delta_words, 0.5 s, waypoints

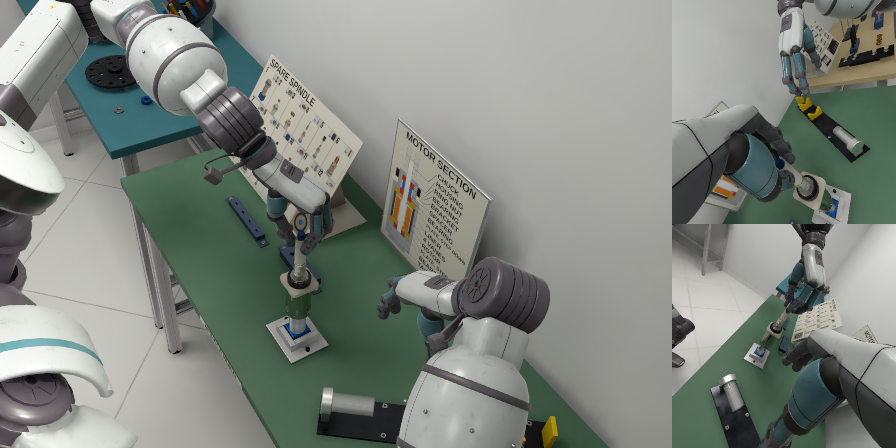R 179 852 612, -1 100 0, -50 -1 86, 114, tips 22 -10 153, 34 124 155, 9 125 155. L -10 846 811, 5 100 -3, -98 5 21, 8, tips 22 -43 152, 35 -72 155, 8 -70 154. Base. Camera 1143, 5 70 71, 100 -7 0

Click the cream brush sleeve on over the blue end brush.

R left 11 up 67 away 16 tipnear 2 tipleft 4 close 30t500513500i500483500m500482500 L left 1 up 3 away 1 open 8t500505500i499493500m500494500 B500500500
